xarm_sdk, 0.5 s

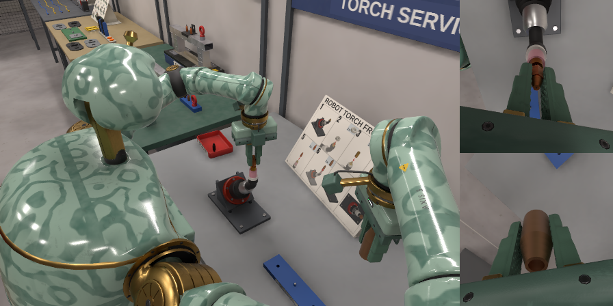R 394 -311 1160, 0 1 -100, 50 87 1, 29. L 440 94 1074, 0 0 -100, 95 -31 0, 12. Base. Camera 5 -498 1626, 42 69 -58, 84 -54 -3
right.set_servo_cartesian([394.0, -311.0, 1160.0, 179.6, 0.0, 150.2])
right.set_gripper_position(220)
left.set_servo_cartesian([440.3, 93.5, 1074.0, -179.8, -0.2, 71.8])
left.set_gripper_position(90)
base.move(0.0, 0.0, 0.0)

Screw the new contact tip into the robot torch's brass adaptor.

right.set_servo_cartesian([393.9, -311.6, 1160.0, 179.6, 0.0, 150.2])
right.set_gripper_position(143)
left.set_servo_cartesian([439.6, 93.0, 1073.4, -180.2, 0.3, 8.5])
left.set_gripper_position(0)
base.move(0.0, -0.1, 0.0)
